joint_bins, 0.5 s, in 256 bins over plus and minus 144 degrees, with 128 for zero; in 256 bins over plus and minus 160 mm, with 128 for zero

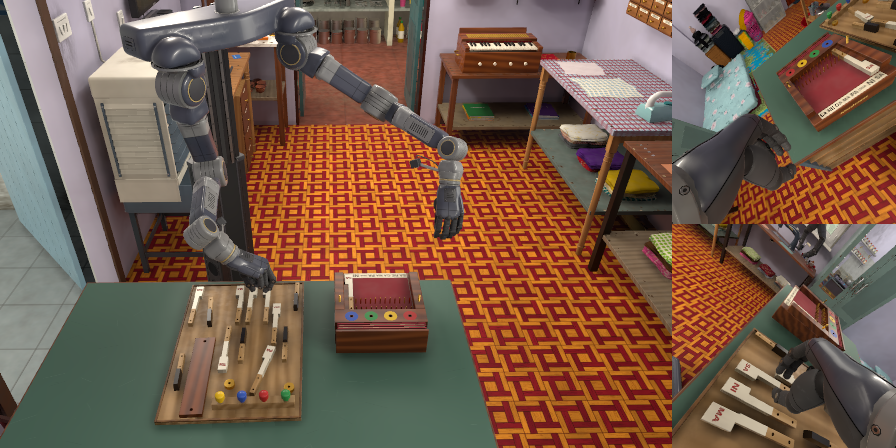R joints 78 -10 -36 93 35 -83 -89, 362 -245 899, 5 5 -100, 73 68 7, 20, tips 15 29 125, 23 64 125, 6 64 125, -10 40 66, -21 39 60. L joints 22 63 -62 31 79 -62 -52, 647 198 991, -13 5 -99, -64 76 12, 20, tips 15 -29 124, 21 -64 125, 4 -64 126, -12 -65 122, -28 -67 109. Torso joints 778. Base. Camera 1282 -954 1890, -55 62 -56, 75 67 0

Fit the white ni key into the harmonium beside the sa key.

128 128 129 128 128 128 126 53 128 128 128 128 128 128 128 128 128 128 128 128 128 128 128 128 128 128 128 128 128 128 52 128 128 128 128 128 128 128 128 128 128 128 128 128 128 128 128 128 128 128
